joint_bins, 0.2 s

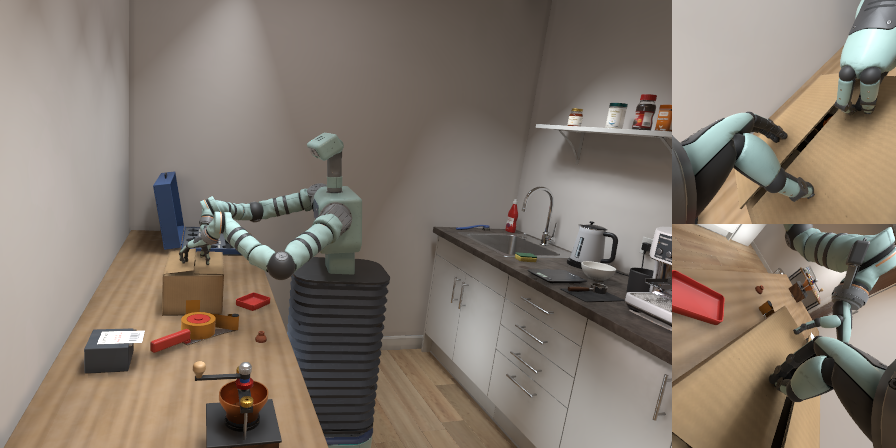R joints 73 22 -48 74 106 -77 -24, 529 77 167, 16 10 -98, -13 99 8, 0, tips 10 38 101, 19 37 103, 3 43 106. L joints 47 54 -29 107 81 -85 68, 544 192 177, -1 -25 -97, -99 15 -3, 68, tips 13 1 104, 18 -77 106, 3 -83 105. Torso joints 269. Base. Camera 326 1935 733, -16 -96 -21, -99 14 9

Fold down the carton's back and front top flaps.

128 128 128 128 129 128 127 0 128 128 128 128 128 128 128 128 128 120 127 130 134 113 137 129 210 128 128 128 128 126 128 128 129 128 128 128 128 128
